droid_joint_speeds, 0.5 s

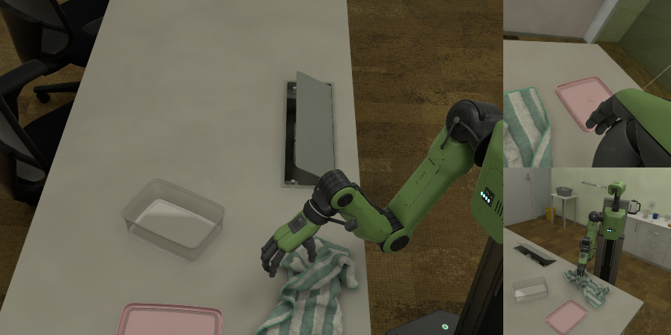R joints 26 1 122 -110 2, 529 -159 163, 1 1 -100, 100 -4 1, 88, tips 15 -5 124, 21 98 125, 4 98 125, -12 99 122. Torso joints 632. Camera 1095 778 1530, -32 -65 -70, -90 43 2

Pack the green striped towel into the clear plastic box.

[-0.39, 0.02, 0.36, 0.03, 0.00, 0.09, 0.000, 0.000, 0.000, 0.000, 0.000, 0.000, 0.000, 0.000, 0.000, 0.000, 0.000, 0.000, 0.000]
